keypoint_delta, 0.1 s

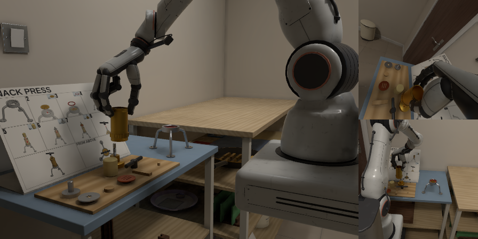R -182 127 930, -1 100 0, -86 -1 -51, 44, tips 21 33 177, 34 97 178, 8 99 178, -14 60 80, -31 59 73. Base. Camera 324, 0 17 99, 100 0 0

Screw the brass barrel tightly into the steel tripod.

R527497549489499495519501502t501517497i499490498m500492498r499502499l501500500 B500500500
